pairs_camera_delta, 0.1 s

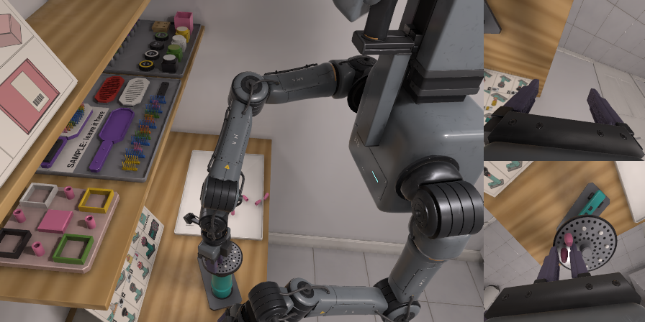R -75 287 1114, -4 74 67, 45 -59 67, 23. L -49 449 947, -50 71 49, 14 63 -77, 94. Base. Camera 1175, 4 -74 -67

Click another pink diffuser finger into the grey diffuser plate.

R: position x=+1 y=-10 z=-9 | L: position x=+0 y=+0 z=+0 | base forward=+0 left=+0 turn_left=+0.0
